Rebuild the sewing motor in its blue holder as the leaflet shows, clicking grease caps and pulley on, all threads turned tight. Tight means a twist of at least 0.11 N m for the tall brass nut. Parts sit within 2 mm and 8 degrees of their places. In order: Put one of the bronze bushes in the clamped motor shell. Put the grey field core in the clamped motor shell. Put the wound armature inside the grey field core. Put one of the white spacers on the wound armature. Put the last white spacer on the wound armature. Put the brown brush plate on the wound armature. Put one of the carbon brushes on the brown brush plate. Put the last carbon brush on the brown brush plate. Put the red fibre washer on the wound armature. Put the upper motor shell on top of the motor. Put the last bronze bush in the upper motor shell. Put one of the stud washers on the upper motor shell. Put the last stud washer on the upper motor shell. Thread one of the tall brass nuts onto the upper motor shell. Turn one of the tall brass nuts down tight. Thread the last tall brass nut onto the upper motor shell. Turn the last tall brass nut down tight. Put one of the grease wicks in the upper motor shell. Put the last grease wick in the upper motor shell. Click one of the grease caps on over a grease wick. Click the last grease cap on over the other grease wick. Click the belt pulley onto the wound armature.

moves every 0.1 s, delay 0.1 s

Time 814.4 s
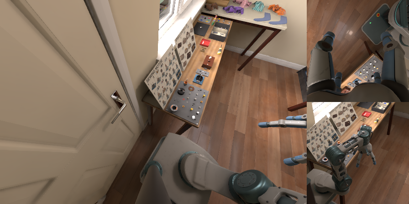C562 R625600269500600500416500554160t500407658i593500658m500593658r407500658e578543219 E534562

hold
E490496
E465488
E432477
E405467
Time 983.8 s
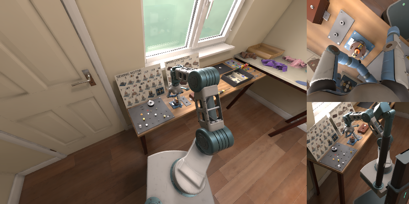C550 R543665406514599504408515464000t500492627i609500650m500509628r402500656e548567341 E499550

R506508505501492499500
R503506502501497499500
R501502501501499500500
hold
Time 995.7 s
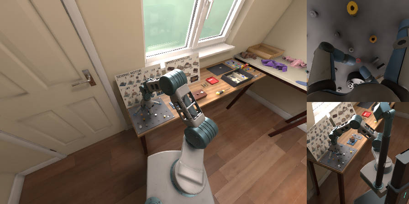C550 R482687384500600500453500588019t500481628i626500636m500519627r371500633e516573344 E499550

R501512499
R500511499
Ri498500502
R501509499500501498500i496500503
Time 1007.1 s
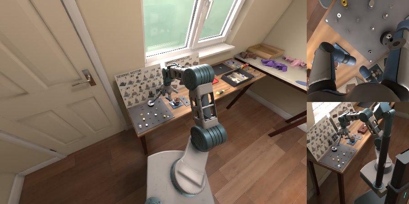C550 R520663402500600500454500589018t500481627i624500639m500519628r376500638e542565342 E499550

hold
Rt500499502m500501502
Rt500490514i495500504m500510514r506500505
Rt500468529i485500512m500535530r516500512
Rt500443528i476500516m500561528r525500516
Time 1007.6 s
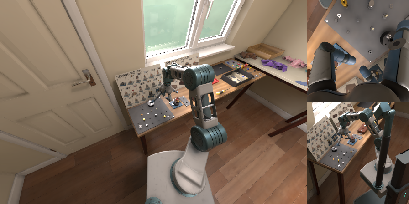C550 R520663402500600500454500589030t500475638i621500641m500524636r379500641e542564342 E499550

Rt500442514i475500514m500558516r524500514
Rt500459500m500544501
Rt500481497r508500504
hold
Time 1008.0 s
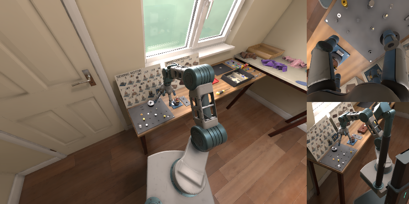C550 R520663402500600500454500589158t500410658i595500656m500588659r404500656e542564342 E499550

hold
R498496500500502500500t500509500i490500501m500492500r509500501
R495492500500504500500t500512500i487500501m500488500r513500500
R489491499500508500500t500511500i488500500m500489500
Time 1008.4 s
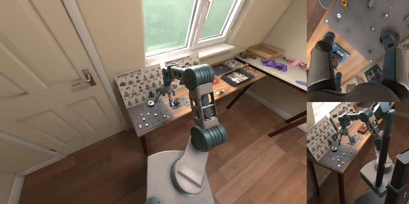C550 R520663402500600500455500589160t500409658i591500657m500591658r408500658e542564342 E499550

R483493499500512500500t500511499i490500499m500490499r510500499
R478496499500515500500t500511500i490500500m500489500r511500500
R475497498500517500500t500511500i489500500m500489500r512500500
R473499498500519500500t500512500i488500500m500488500r512500500
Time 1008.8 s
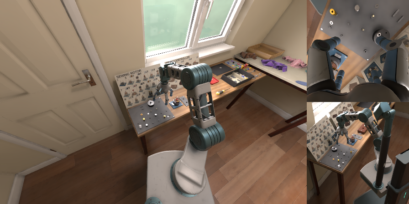C550 R512660402500600500473500596128t500428658i575500658m500575658r425500658e537563342 E499550

R472500498500520500500t500511500i489500500m500489500r511500500
R473501499499519500500t500511500i489500500m500489500r511500500
R475501499500518501500t500512500i489500500m500489500r511500500
R477502499500516501500t500512500i488500500m500488500r511500500
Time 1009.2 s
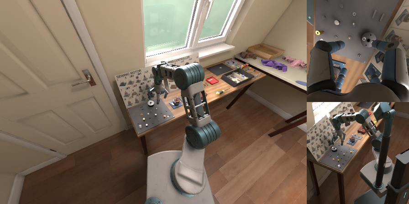C550 R502660401500600500498500600104t500440658i563500658m500563658r437500658e531564343 E499550

R480503498500515500500t500511500i488500500m500488500r512500500
R483505499500512500500t500505500i490500500m500489500r511500500
R485506499500510500500t500503500i495500500m500495500r505500500
R489507499500508500500t500502499e494507503
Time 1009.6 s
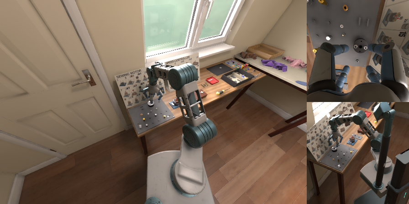C550 R492661400500600500522500598075t500453658i548500658m500548658r452500658e524566344 E499550

R492508500500506500500t500505499i494500499m500494499r506500499
R496507500t500501500i498500500m500498500r502500500
R497505500500501501500t500499501i499500500m500499500
R499503499t500498500
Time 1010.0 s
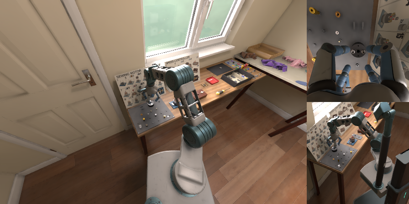C550 R489664400500600500529500596069t500457657i545500657m500544657r455500657e523568345 E499550

hold
hold
hold
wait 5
R499511500
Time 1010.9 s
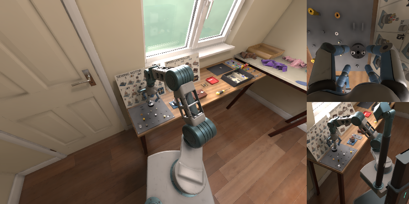C550 R489665400499600500529501596071t500455657i545500658m500545658r454500658e523568345 E499550

R499522501
R499527500500501499500
R500526500
R500521500501500500500
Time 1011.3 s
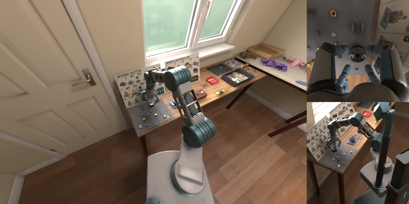C550 R489672400500600499530501595071t500455657i545500658m500545658r454500658e521571347 E499550

R501515500
R501507500
hold
hold
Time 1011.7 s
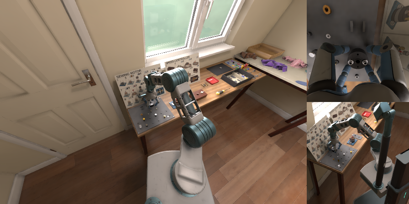C550 R489679400500600500530500595071t500455657i545500658m500545658r454500658e520574349 E499550

hold
Rt500504501i495500500m500495500r506500500
hold
Rt500505500i495500500m500495500r506500500
Rt500506500i495500500m500495500r506500500
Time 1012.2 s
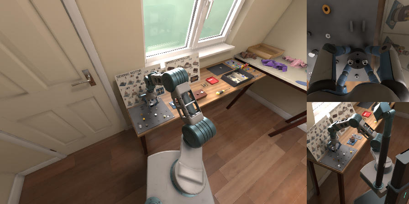C550 R489679400500600500530500595064t500458658i541500658m500541658r459500658e520574349 E499550

Rt500506500i495500500m500495500r506500500
Rt500506500i495500500m500495500r506500500
Rt500502499i498500499m500498499r503500499
Rt500507497i490500496m500490496r511500496
Rt500513495i481500493m500481493r520500492
Rt500516494i476500491m500476491r525500490
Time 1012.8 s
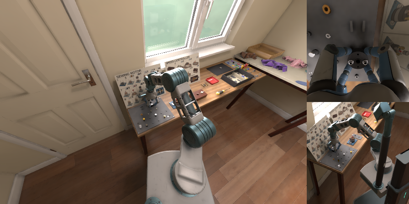C550 R489679400500600500530500595054t500463657i537500657m500537657r464500658e520574349 E499550

R500496500
R500488500r523500491
R500484500
R500485499
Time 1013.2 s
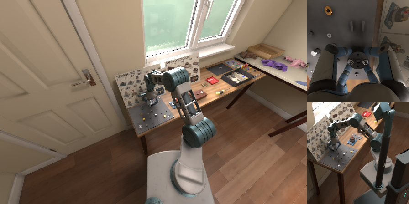C550 R489675400500600500530500595053t500464657i537500657m500536657r464500657e521572348 E499550

R500490500
hold
hold
hold
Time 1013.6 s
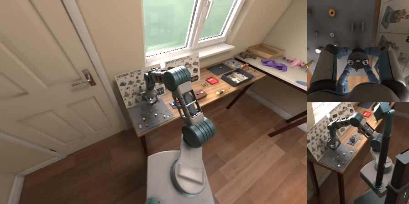C550 R489673400500600500530500595053t500464657i537500657m500536657r464500657e521571347 E499550

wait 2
R503487500
R508474500
R523464501
R538463502
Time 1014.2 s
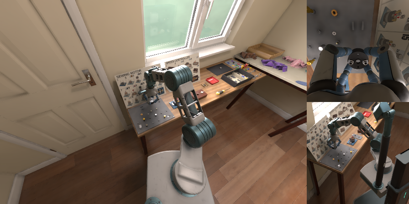C550 R491666400500600500530500595053t500464657i537500657m500536657r464500657e525566344 E499550

R551469503
R558478502
R562486503
R563490503
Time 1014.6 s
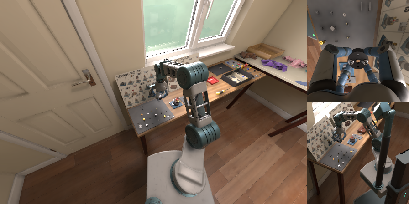C550 R510655402500600501530499595053t500464657i537500657m500536657r464500657e536561340 E499550

R561494503e534498493
R556498503
R547501502
R537504502
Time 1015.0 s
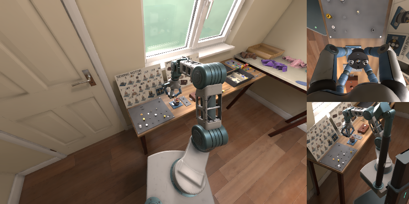C550 R536652403500600500530500595053t500464657i537500657m500536657r464500657e550560338 E499550

R524507501
R513509501
R504507500
hold
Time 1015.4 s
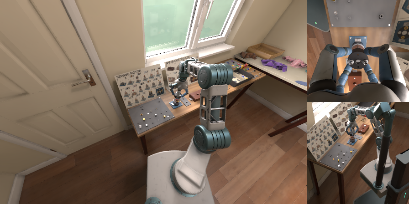C550 R547655404500600500530500595053t500464657i537500657m500536657r464500657e555561338 E499550

hold
R500499500
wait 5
R500501500
R500504500
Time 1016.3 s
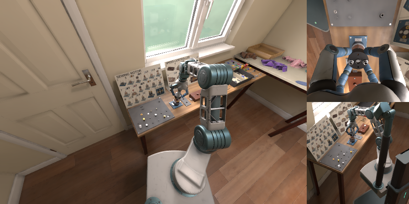C550 R548655404500600500530500595053t500464657i537500657m500536657r464500657e555561338 E499550

R500505500
R500505500501500500500
R500505500
R500506500
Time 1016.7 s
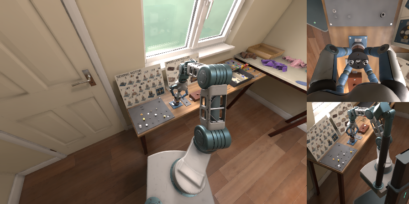C550 R548657404500600501530499595053t500464657i537500657m500536657r464500657e555561339 E499550

R500506501
R500505500
R500505500
R500506500
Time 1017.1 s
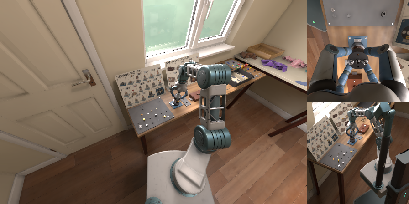C550 R548660404500600501530499595053t500464657i537500657m500536657r464500657e555562339 E499550

R500506500
R500505500
R500505500
R500505500
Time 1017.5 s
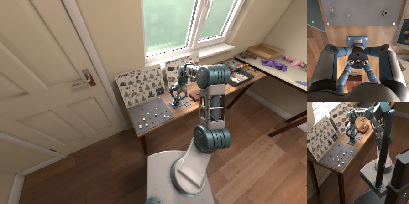C550 R548662404500600501530499595053t500464657i537500657m500536657r464500657e555563340 E499550

R500504500t500514495i477501491m501477491r524501490
R500503500
R500504500
R500505500
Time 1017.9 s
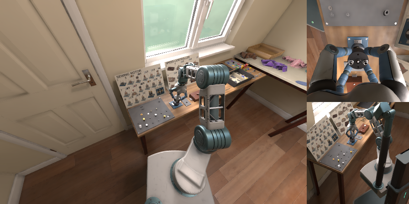C550 R548664404500600501530499595053t500464657i537500657m500536657r465500657e555563341 E499550

R500505500
R500505499
R500506499
R500505500
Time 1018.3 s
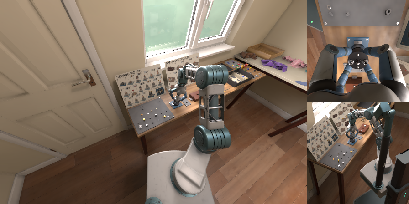C550 R548667404500600501530499595053t500464657i537500657m500536657r465500657e555564342 E499550

R500504501
hold
R500501500
hold
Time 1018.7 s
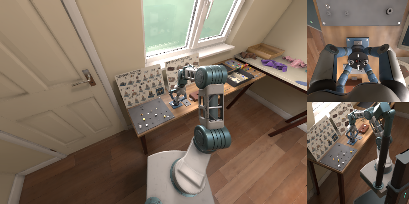C550 R548668404500600501530499595053t500464657i537500657m500536657r465500657e555565343 E499550

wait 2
Rt500507498i488501496m501488496r512501496
Rt500499500i499500500m500499500r499500500
Rt500498500i502500500m500502500r498500500
Rt500496500i504500500m500504500r496500500
Rt500495500i506500500m500506500r494500500
Rt500495500
Rt500497500i503500500m500503500
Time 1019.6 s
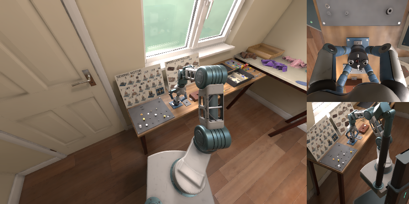C550 R548668404500600501530499595064t500458657i542500657m500542657r459500658e555565343 E499550

hold
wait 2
R500489500
R497477499
R484473493
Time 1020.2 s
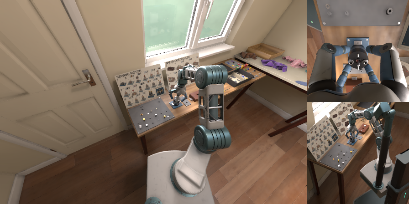C550 R548667404500600501530499595068t500456657i544500657m500543657r457500658e555564342 E499550

R469477487
R459487484499500500500
R456496483
R462502485
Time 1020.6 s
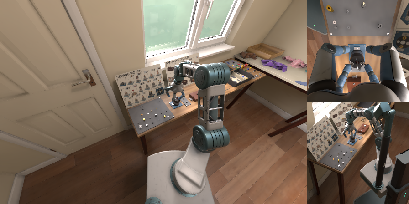C550 R536658399500600501530499595068t500456657i544500657m500544657r457500658e550559336 E499550

R470505487e488501497
R480507492
R490508496
R495506498
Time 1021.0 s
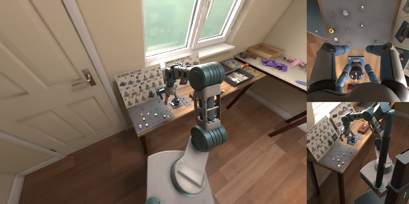C550 R523659394500600501530499595068t500456657i544500657m500544657r457500658e545558335 E499550

hold
hold
hold
Rt500497501i504500501m500503501r496500501
Rt500485504i521500503m500515504r475500503
